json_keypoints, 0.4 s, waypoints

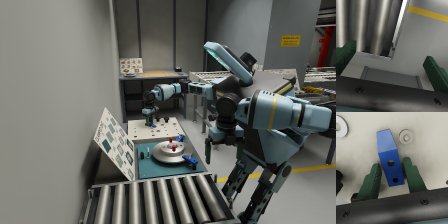R 446 -554 20, 0 0 -100, 84 55 0, 37. L 438 279 199, 0 0 -100, -97 23 0, 110. Base. Camera 886 806 622, -37 -86 -34, -92 40 -1
{"right": {"points": [445.4, -553.5, 140.0, 421.8, -569.4, 20.0, 469.4, -538.4, 20.0]}, "left": {"points": [438.4, 278.9, 318.7, 374.8, 294.4, 199.0, 501.3, 264.5, 198.5]}, "base": [0.0, 0.0, 0.000]}

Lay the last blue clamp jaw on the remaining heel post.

{"right": {"points": [445.9, -552.7, 136.4, 431.9, -562.3, 16.4, 460.2, -543.8, 16.3]}, "left": {"points": [438.5, 278.7, 318.5, 374.9, 294.2, 198.8, 501.4, 264.3, 198.3]}, "base": [0.0, -0.1, 0.000]}
